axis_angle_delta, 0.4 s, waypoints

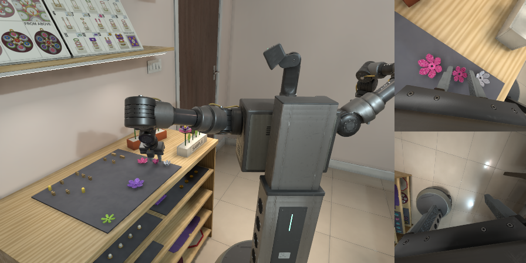R 361 -520 184, 0 0 -100, 0 -100 0, 110. L 187 567 38, 47 -5 -88, -11 -99 0, 36. Base. Camera -932 370 654, 92 -1 -38, -1 -100 1

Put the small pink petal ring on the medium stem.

right position: 0.0 -0.1 0.0
left position: 5.0 1.0 6.0; gripper: 3.2
base: 0.0 0.0 0.0
